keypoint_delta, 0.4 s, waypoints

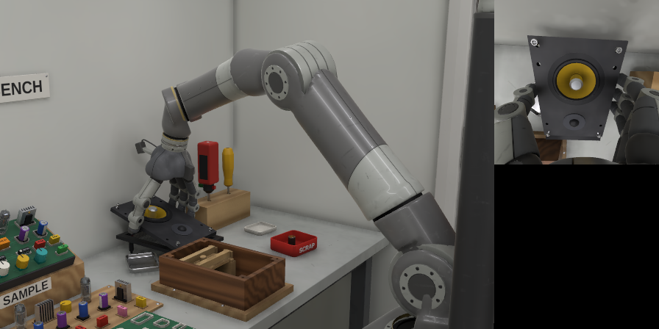R -201 455 1433, -22 96 16, 58 -1 82, 137, tips 0 -83 176, 30 77 178, 0 78 178, -30 79 179. Base. Camera 1341, 0 23 97, 100 -1 0

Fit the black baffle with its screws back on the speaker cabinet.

R500500500510500515489500485t500550502i500473503m500472502r500474503 B500500500
